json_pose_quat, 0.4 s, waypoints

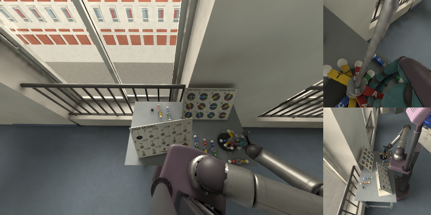R 363 -279 110, 13 27 -95, 61 -78 -14, 11, tips 15 33 124, 24 59 125, 7 59 125, -10 43 56, -21 42 51. Base. Camera 4 175 922, 48 18 -86, 36 -93 0
{"arm": {"position": [0.363, -0.279, 0.110], "rotation": [0.109, -0.939, -0.310, -0.105], "gripper": 0.011, "thumb": [0.015, 0.033, 0.124], "index": [0.024, 0.059, 0.125], "middle": [0.007, 0.059, 0.125], "ring": [-0.010, 0.043, 0.056], "little": [-0.021, 0.042, 0.051]}, "base": [0.000, 0.000, 0.000]}

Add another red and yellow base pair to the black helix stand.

{"arm": {"gripper": 0.019, "thumb": [0.015, 0.028, 0.125], "index": [0.024, 0.063, 0.125], "middle": [0.007, 0.063, 0.125], "little": [-0.021, 0.041, 0.051]}}
